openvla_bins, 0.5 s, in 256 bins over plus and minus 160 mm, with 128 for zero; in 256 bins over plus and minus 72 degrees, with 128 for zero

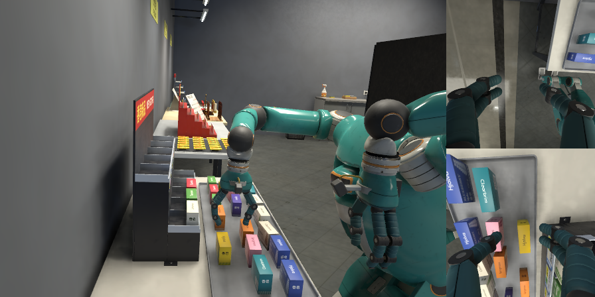R 26 203 1014, -10 97 20, -99 -7 -11, 62, tips 0 -40 146, 12 39 147, -12 39 147. L 261 182 644, -6 98 21, -11 -22 97, 62, tips 0 40 145, 12 -39 146, -12 -39 146. Base. Camera 1293, 6 -97 -21

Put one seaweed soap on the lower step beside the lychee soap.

184 172 91 128 129 125 126 128 128 128 128 128 128 128 128 128 128 128 128 128 128 128 125 128 128 128 128 128 128 128 128 128 128 128 128
